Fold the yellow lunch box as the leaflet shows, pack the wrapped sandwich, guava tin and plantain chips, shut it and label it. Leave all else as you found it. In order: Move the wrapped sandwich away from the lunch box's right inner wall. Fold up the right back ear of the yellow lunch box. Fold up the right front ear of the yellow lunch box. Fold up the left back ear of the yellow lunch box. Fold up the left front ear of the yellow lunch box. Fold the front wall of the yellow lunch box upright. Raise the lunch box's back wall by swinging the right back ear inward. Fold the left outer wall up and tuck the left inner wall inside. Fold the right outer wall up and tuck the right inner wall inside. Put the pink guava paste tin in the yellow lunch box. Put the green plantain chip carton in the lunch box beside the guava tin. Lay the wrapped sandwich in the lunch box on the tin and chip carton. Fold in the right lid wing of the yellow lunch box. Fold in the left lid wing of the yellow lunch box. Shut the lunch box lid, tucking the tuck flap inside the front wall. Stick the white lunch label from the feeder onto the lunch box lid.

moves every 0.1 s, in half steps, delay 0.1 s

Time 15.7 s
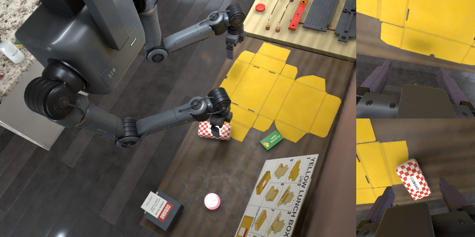C561 R498771377500600500454500411094e411726356 L521767474500600500454500411094e434730455

hold
R500496500 L500496500
R500484500e500484500 L500484500e500484500
R500468500e500466500 L500468500e500466500
R502454501e500458500 L502456501e500458500
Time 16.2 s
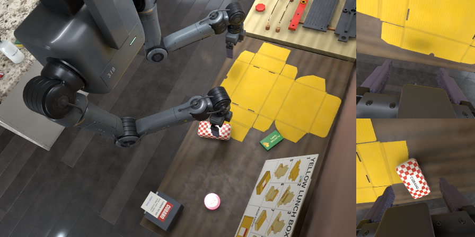C561 R498767377500600500454500411094e411722356 L521763474500600500454500411094e434726455

R500450500e502458501 L500450500e502460501
R500452500e502460501 L500452500e502460501
R500460500e500460500 L500460500e500460500
R500462500e500460500 L500462500e500460500
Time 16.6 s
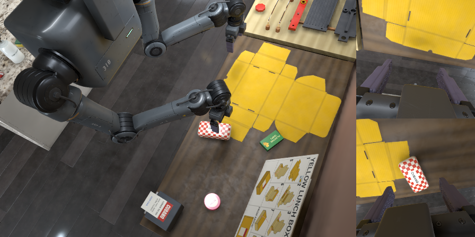C561 R498757377500600500454500411094e411713356 L521753474500600500454500411094e434717455

R500462500e500460500 L500460500e500460500
R500462500e500460500 L500460500e500460500
R500462500e500460500 L500462500e500460500
R500468500e498460499 L500470500e498460499
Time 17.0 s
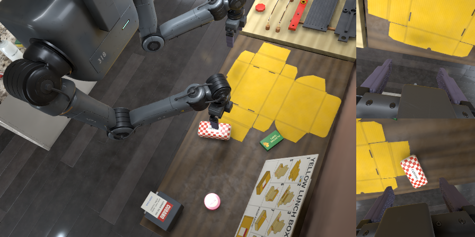C561 R498748377500600500454500411094e411704356 L521744474500600500454500411094e435708455

R500482500e498470499 L500484500e496470499
R498496499
L498500499
hold
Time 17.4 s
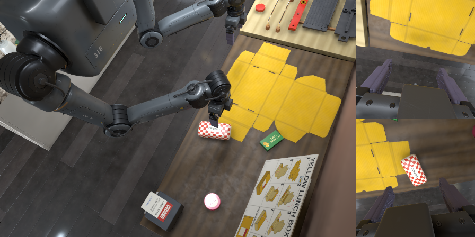C561 R498746377500600500454500411094e410701356 L521742474500600500454500411094e434704455

hold
hold
R498502499
R489512494500502500500
R475526486502504501500
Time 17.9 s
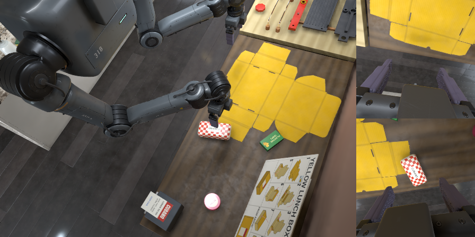C561 R497747377500600500453500412094e409701356 L521742474500600500454500411094e434704455

R455542477504508501500
R436558469504510501500
R419568464502510501500
R400572458502512501500
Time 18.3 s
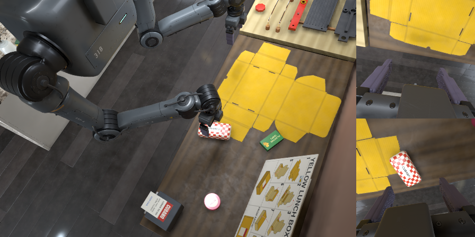C561 R484759370499600502448502415094e395704353 L521742474500600500454500411094e434704455

R387570454502512501500
R375566452499512502500
R368558454497510501500
R367548456498508499500
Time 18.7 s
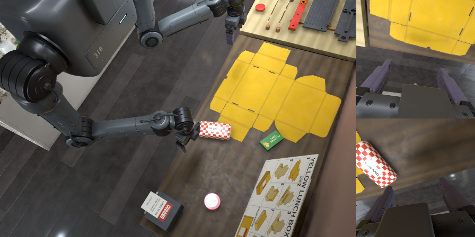C561 R457773360499600503440501420094e369703349 L521742474500600500454500411094e434704455

R370534459498506499500e386466477
R379522464e396460471
R393512468496500499500e409458476
R409506478e424458482
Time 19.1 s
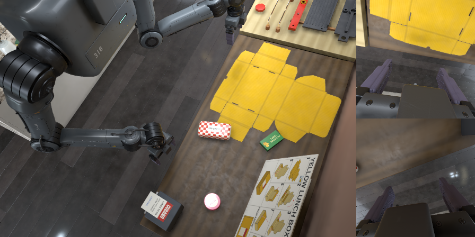C561 R431779351500600501438501421094e345695344 L521742474500600500454500411094e434704455

R426500483e440464483
R448498486498498499500e459472485
R467498492e475482492
R486498498e489490496
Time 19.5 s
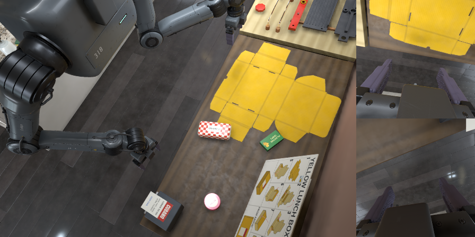C561 R418779348500600500439500421094e335688341 L521742474500600500454500411094e434705455

R496498499e499498497
Re503500499
hold
hold
L503500499
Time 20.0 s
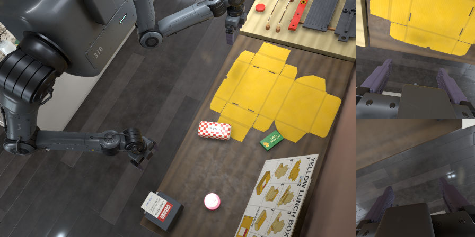C561 R418778348500600500439500421094e335688340 L521742474500600500454500411094e434704455

L509500490501502498500
L522500476501504496500
L537500457500504494500
L551500436499506489500e526502491
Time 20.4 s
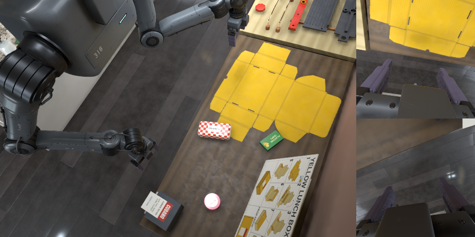C561 R417778348500600500439500421094e335688340 L526742469503600500452502412094e436705456

L562498417500510487500e531502489
L567496395498512485500e538500493
L570492377495512482500e542500494
L568490358494514479500e547498492
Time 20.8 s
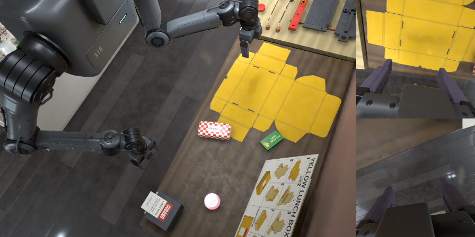C561 R418778348500600500439500421094e335688340 L541741447514599499445507416094e445705455

L559488340492518479500e549496490
L544488327490520480500e553494491
L525492321487520481500e555492490
L503496318486522485500e555490490
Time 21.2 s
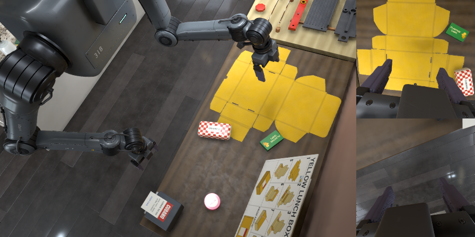C561 R418778348500600500439500421094e335688340 L551739405529595488434511425094e457703454

L479504326487524489500e555488490
R500500500 L456516339487524494500e555486492
L436528363489524501500e552484493
L423542390492522506500e552480495
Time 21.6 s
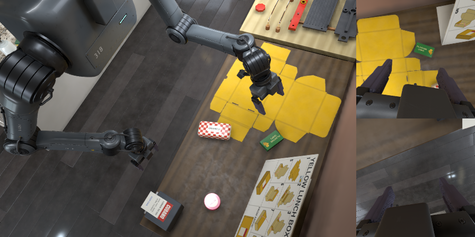C561 R418778348500600500439500421094e335688340 L543743375530593477424509436094e470700453

L415556423496520511500e549480499
L411566455503516516500e547480498
L416570486509512518500e544480499
L424570514513508519500e539480502
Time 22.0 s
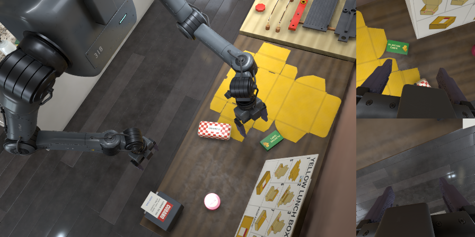C561 R418778348500600500439500421094e335688340 L525756364518596477416502446094e480696453

L435568534515504517500e537480503
L447564548518502516500e533482502
L459554556520500515500e529484501
L469544557519498512500e523484499
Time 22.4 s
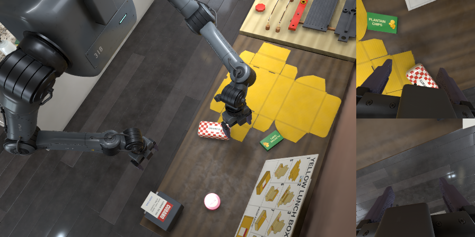C561 R418778348500600500439500421094e335688340 L513770373506599489415499447094e487692454

L479534552516496509500e518486502
L485524541512496508500e515490500
L491514529509498505500e511494499
L497508516
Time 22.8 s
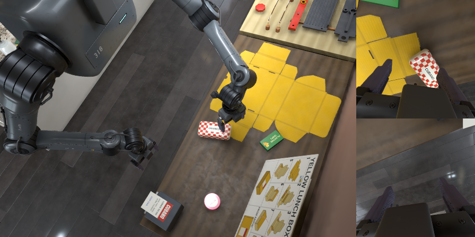C561 R418778348500600500439500421094e335688340 L509776383500600499417500445094e491689454

L499502504502500501500
hold
hold
hold
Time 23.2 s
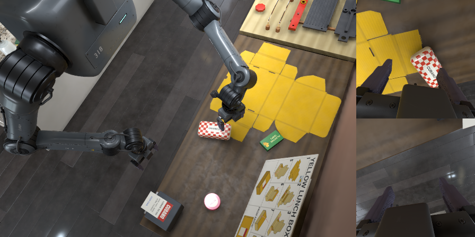C561 R418778348500600500439500421094e335688340 L509776383500600500417500445094e491689454

B502502503
L500500500 B507508513
B514517528
B522527543
B528534555
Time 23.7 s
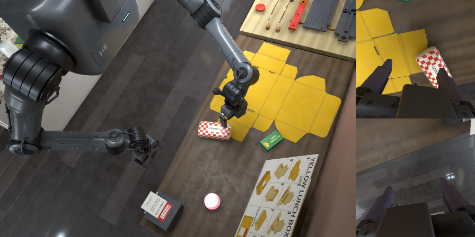C561 R427778351500600500444500417094e349688338 L516776391500600500420500440094e495689464

B531540564
B533543568
B534543569
B532541566
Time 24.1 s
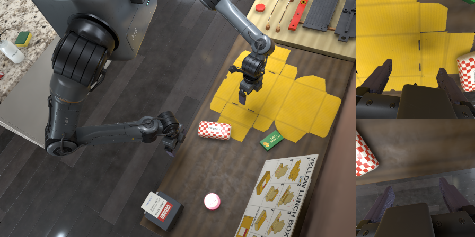C561 R458778367500600500461500408094e385688339 L537776424500600500433500425094e503689492

B528536558
B523529547
B517520534
B510511519
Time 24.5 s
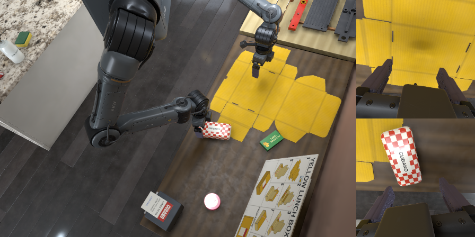C561 R482778385500600500477500403094e411688344 L550776455500600500447500415094e504689513

hold
hold
hold
hold
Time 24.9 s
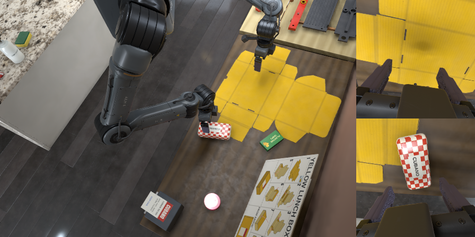C561 R484778387500600500479500402094e412688344 L551776458500600500448500414094e504689514

hold
hold
hold
R514532494500502500500
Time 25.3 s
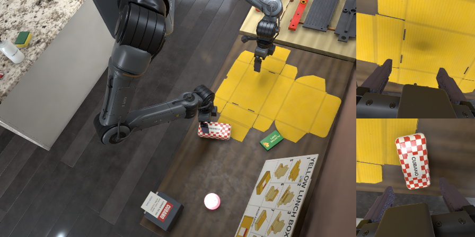C561 R484778387500600500479500402094e412688344 L551776458500600500448500414094e504689514

R529564488500504500500
R530572491500504500500
R521566494500504500500
R509560497
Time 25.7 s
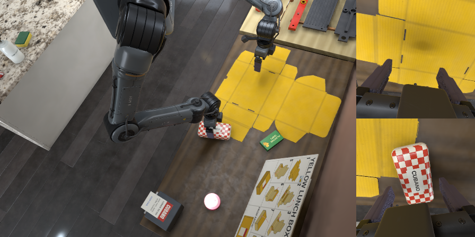C561 R489793385500600500476500403094e420693349 L551776458500600500448500414094e504689514

R503554497500500500497
R500538500
R499520502
R498506499500500500496
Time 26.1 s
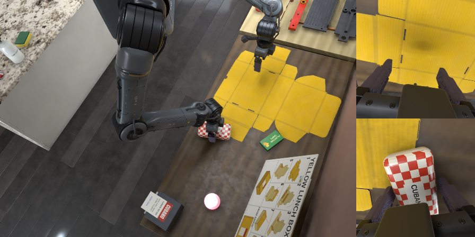C561 R490802385500600500476500403091e424696350 L551776458500600500448500414094e504689514

hold
R501500498500500500497
hold
R500500500500500500497
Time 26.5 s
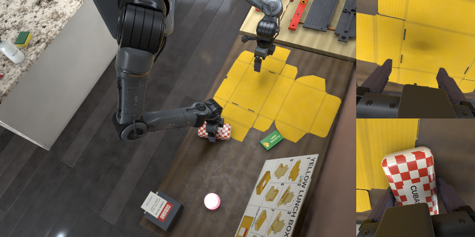C561 R490802385500600500476500403086e424696350 L551776458500600500448500414094e504689514

hold
R500500500500500500497
hold
R500500500500500500497
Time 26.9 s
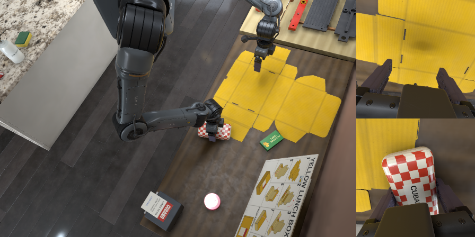C561 R490802385500600500476500403080e424696350 L551776458500600500448500414094e504689514

hold
R500500500500500500497
hold
R500500500500500500497
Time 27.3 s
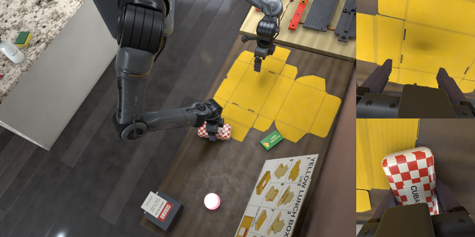C561 R490802385500600500476500403071e424696350 L551776458500600500448500414094e504689514

hold
R499496497500500500497 L500506500
R488476484 L501532498
R473458466 L501560496
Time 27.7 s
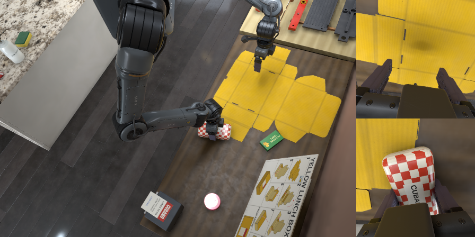C561 R488798383500600500476500403069e422694349 L552781458500600500448500414094e504690514

R455468444 L500574494
R445490428 L502574494
R444502424e461462465 L503572497
R448510431 L503568497
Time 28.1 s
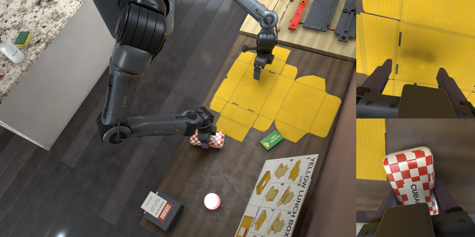C561 R477796367500600500476500403069e412686342 L552797457500600500448500414094e505691507

R469526459 L503550499
R488538486 L502530501
R500528500500500500497 L503520505500502500500
R502510501500500500515 L500518500
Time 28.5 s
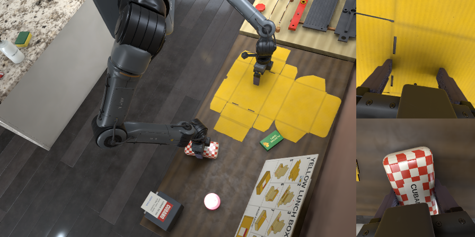C561 R474802364500600500476500403069e412686341 L552803457500600500448500415094e506691501

L498518499
hold
hold
hold
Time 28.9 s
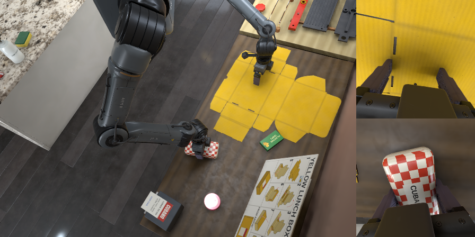C561 R474803364500600500476500403084e412686341 L552803457500600500448500415094e506690501

hold
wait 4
R500498494 L498518499
hold
R499498496
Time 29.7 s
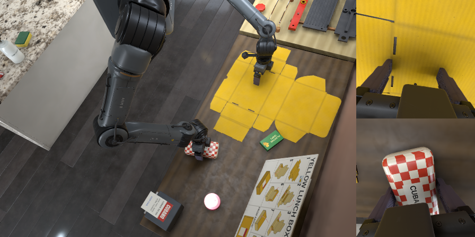C561 R474802363500600500476500403084e412686341 L552803457500600500448500415094e506691501

hold
hold
R501456498500504500510
R504416499500508500500
R525426506503510499500
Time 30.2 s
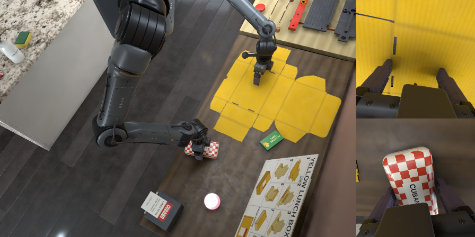C561 R474796364500600500474500403084e408683340 L552803457500600500448500415094e506690501

R553456517503510499500
R578478526500510500500
R589492530500510500500
R595500532503510499500
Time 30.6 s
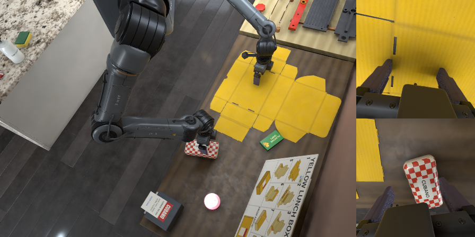C561 R487787368501600501467501406094e413690349 L552803457500600500448500415094e506691501

R595500532503510499500
R596500534502510501500
R594500534500510500500
R595500532501510498500
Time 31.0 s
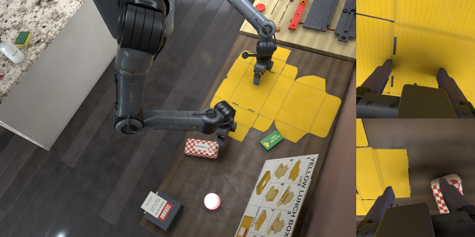C561 R510788378501600503459503409094e429700359 L552803457500600500448500415094e506691501

R595500532503510499500
R595500532503510499500
R594500534501508498500
R591500531500508500500e589508516
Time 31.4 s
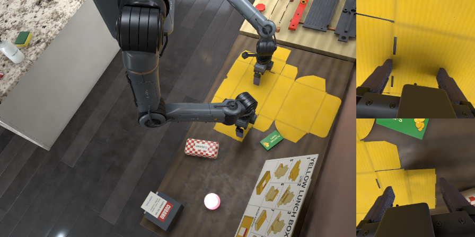C561 R528788385502600504453505412094e447704365 L552803457500600500448500415094e506691501

R587506529501510498500
R563534520501508498500
R532556510
R510542501
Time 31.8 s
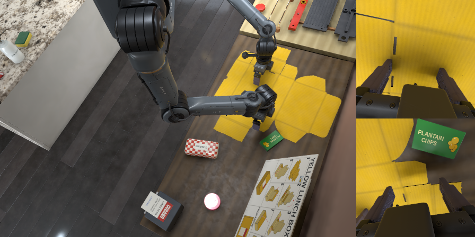C561 R544793391502600504448505415094e464704367 L552803457500600500448500415094e506690501

hold
hold
hold
R502522501
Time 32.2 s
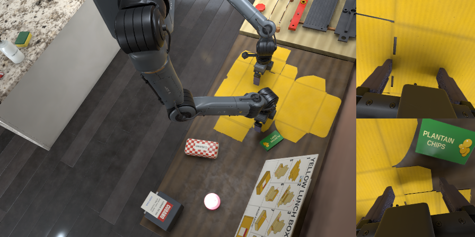C561 R545797391503600504448505415094e465704367 L552803457500600500448500415094e506690501

R505542504
R505532506500502500500
R505512506
R506504506500500500500
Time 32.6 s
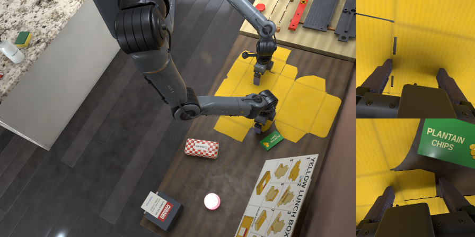C561 R545803393503600504447505415094e469703369 L552803457500600500448500415094e506690501

R510500509
hold
R505498504
R505492506
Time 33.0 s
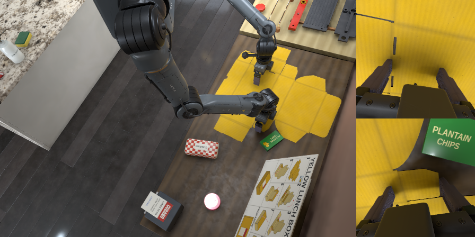C561 R546803394502600504447504415094e471703369 L552803457500600500448500415094e506690501

R505486506
R506478508
R508472509
R510468514
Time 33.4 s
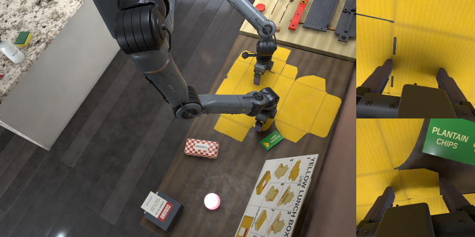C561 R547800394502600503447504415094e469703369 L552803457500600500448500415094e506690501

R513464519
R517462526
R521462532
R527464542
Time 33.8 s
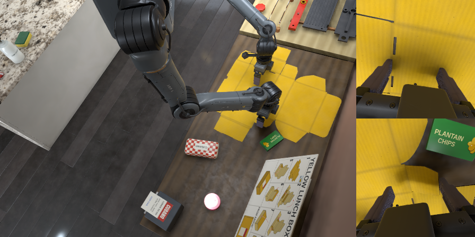C561 R548792397502600503447503415094e468704371 L552803457500600500448500415094e506690501

R532470550505500497491
R536482558
R538498560506500495472
R533520554
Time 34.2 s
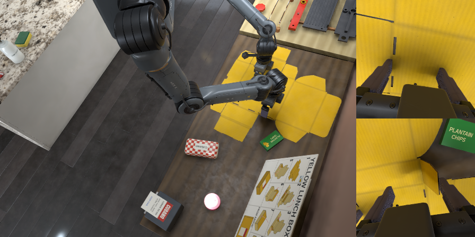C561 R555785407501600502447502415086e475702376 L552803457500600500448500415094e506690500

R525540539505498497468
R514550521
R508554513503500497483
R504552508
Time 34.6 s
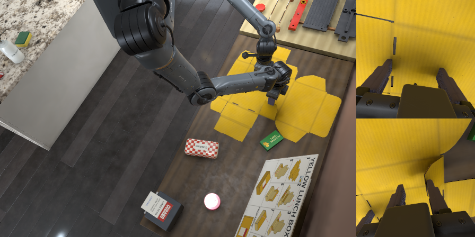C561 R560793415502600504448504415039e485699381 L552803457500600500448500415094e506691501

R501546503
R499530496500500500500
hold
hold
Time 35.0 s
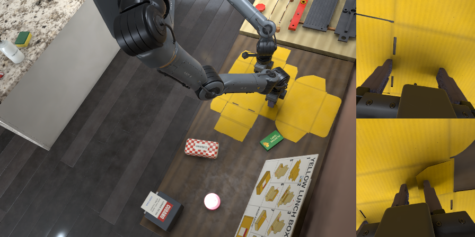C561 R560800416503600504447505415033e489697383 L552803457500600500448500415094e506690500

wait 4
R499502497
hold
hold
R471476506500500500540
R441450515500500500540e412534472
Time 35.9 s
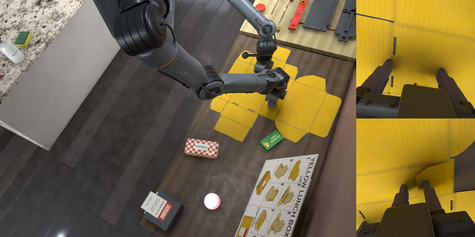C561 R559798417503600505447505415033e485699382 L553803457500600500448500415094e506691501

R416458515500500500540e403532469
R412478514500500500540
R400498511499500502540
R398508506500500500528
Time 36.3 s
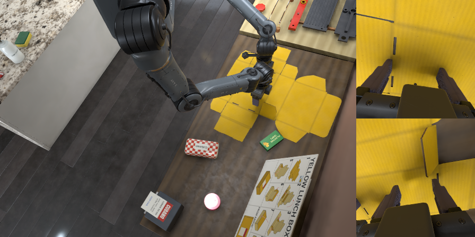C561 R536793420503600504448505415087e464704376 L553803457500600500448500415094e506690500

R396512503500500500500
R398514504
R399514502
R398516499
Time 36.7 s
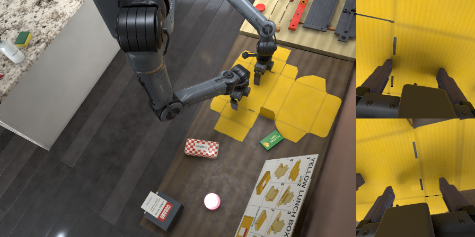C561 R514796421503600505448505415094e448704368 L553803457500600500448500415094e506690500

R399516500e448490459
R403516501e458490460
R439524500
R482534505
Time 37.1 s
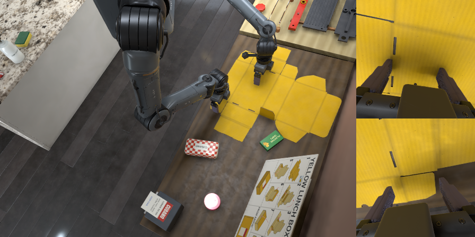C561 R497800421503600504447505415094e439703361 L553803457500600500448500415094e506690501

R506526506
R506514506
R505504506
R507502511
